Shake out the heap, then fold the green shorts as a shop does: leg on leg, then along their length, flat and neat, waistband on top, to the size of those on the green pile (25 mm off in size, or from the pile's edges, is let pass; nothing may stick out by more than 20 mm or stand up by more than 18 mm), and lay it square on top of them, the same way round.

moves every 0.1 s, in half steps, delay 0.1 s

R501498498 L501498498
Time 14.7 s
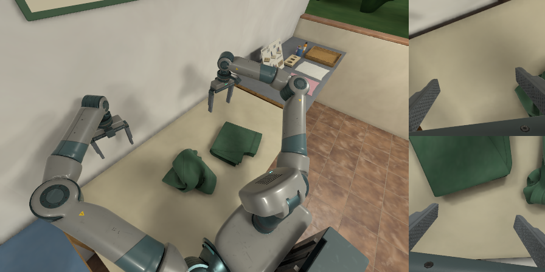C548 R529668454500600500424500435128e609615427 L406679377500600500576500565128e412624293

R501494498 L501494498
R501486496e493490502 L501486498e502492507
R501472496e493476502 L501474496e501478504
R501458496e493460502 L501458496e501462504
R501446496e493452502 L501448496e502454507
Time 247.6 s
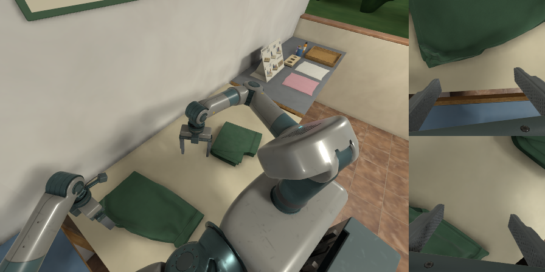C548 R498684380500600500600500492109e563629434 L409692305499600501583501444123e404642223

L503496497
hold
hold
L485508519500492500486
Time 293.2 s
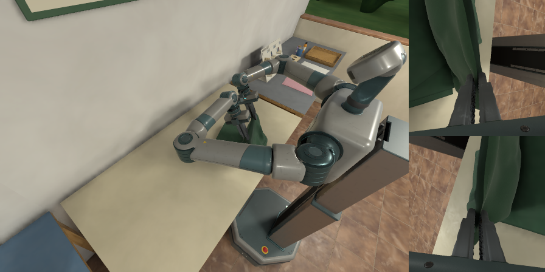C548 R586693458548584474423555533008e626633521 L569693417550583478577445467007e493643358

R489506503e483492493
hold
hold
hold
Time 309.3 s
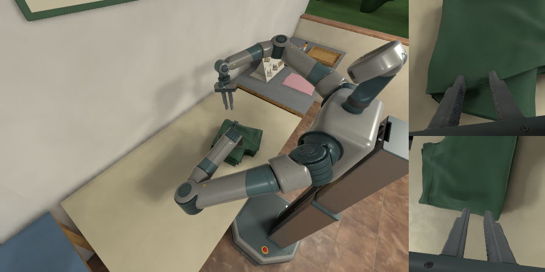C548 R549688474529594482414534537024e608603510 L546718423507587549599500485040e498667318

L502508501
L502508499
L502510499
L502510499
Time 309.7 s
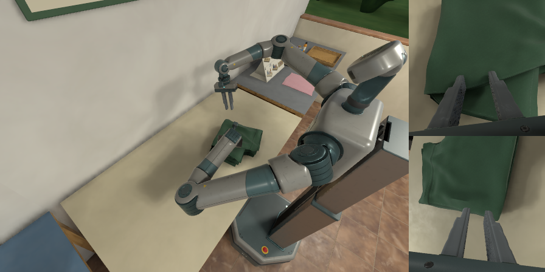C548 R549688474529594482414534537024e608603510 L546720423507587549599500485040e499668317

L502510501
L502510501
L502510499
L502510499
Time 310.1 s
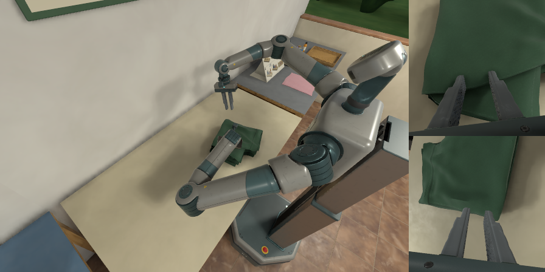C548 R549688474529594482414534537024e608603510 L546722423507587550599500485040e499669317

L502510499
L502510501
L502512501
L502498501500500500500
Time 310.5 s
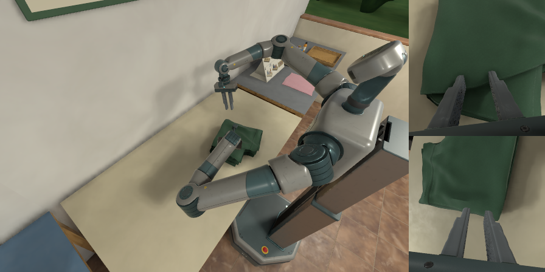C548 R549688474529594482414534537024e608603510 L546723423507586550599500485040e500670316

hold
hold
hold
L502500499
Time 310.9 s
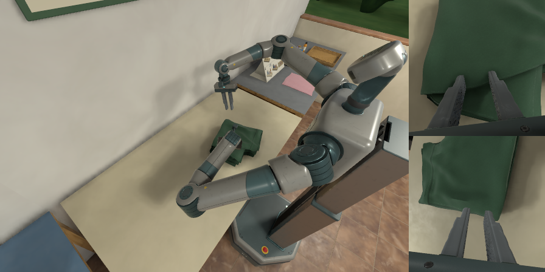C548 R549688474529594482414534537024e608603510 L546723423507586550599501485040e500670316

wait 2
L502504501498500499500
L502506501
L502510499
L502512499
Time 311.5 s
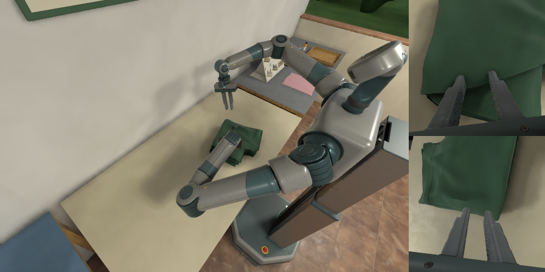C548 R549688474529594482414534537024e608603510 L546723423507587550599500485040e500670316

hold
L502510499
L502508499
hold
hold
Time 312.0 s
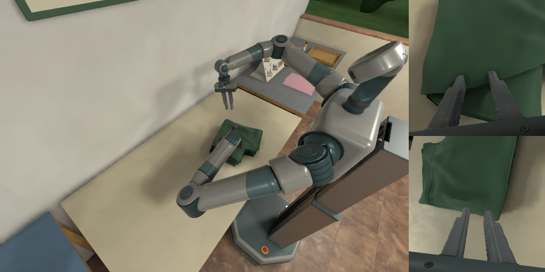C548 R549688474529594482414534537024e608603510 L546723423507586550599501485040e500670316

L502510499
hold
hold
L502508499
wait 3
L502494501
L502488501
L502478501
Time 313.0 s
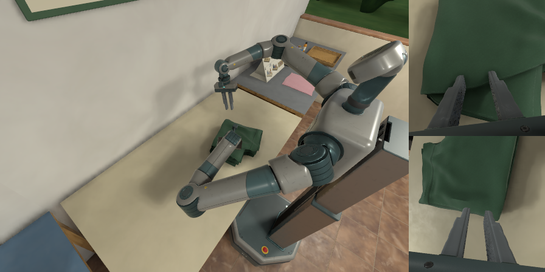C548 R549688474529594482414534537024e608603510 L546723423507587550599501485040e500670316

L502468499499500498505
L502462499502502499500
L503462497507504498510
L501464490513508497500
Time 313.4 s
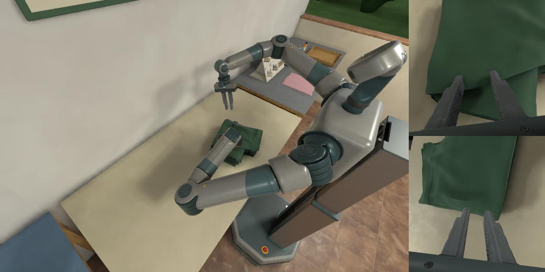C548 R549688474529594482414534537024e608603510 L546717423508586550599500485055e498668317

L498466483518512496505
L499472479518512496500
L501480482516510496500
L501488488
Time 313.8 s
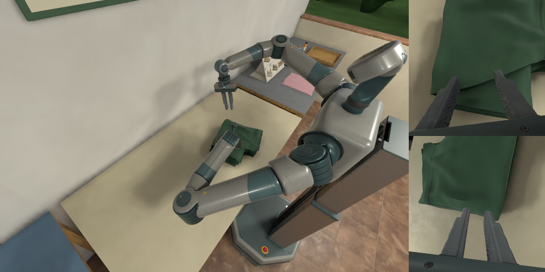C548 R549688473529594482414534537024e608603510 L545712421513581557598499479060e498664308

L503494497504502499500
hold
hold
hold
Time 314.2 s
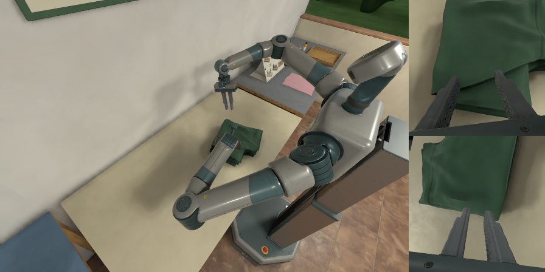C548 R549688474529594482414534537024e608603510 L545711420515579559597499477060e499663304

R509510498503500505506 L502490494493502502505
R516524496506500508516 L499478489486504505513
R524540496509500513500 L497464487479508509500
R530550498510500517510 L496456484475510510508
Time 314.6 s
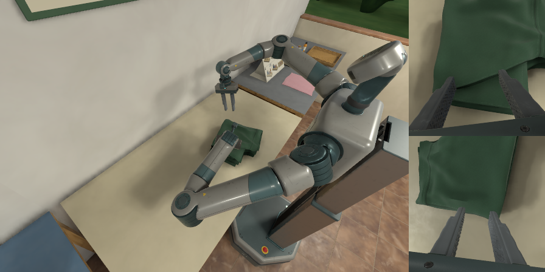C548 R550691473527595484413531538040e609603511 L545709419514582555597500476073e498661306

R532554498509500519500 L494452482470512511500
R532556496511500520509 L495448480468512510507
R531556494511500520500 L494448478468510512500
R531554494511498520510 L494448478468510512508
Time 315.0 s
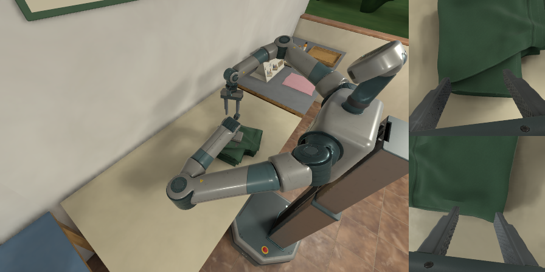C548 R555701473516598491410518539059e615605515 L544700415512591539595501469088e492652316

R533554494511498520500e525516515 L494448478468510512500
R531552494512500518505e518516511 L493448480468512510504
R528546495508500515500e512516507 L494454482473510509500
R520534495507500512500 L495464486480508507500
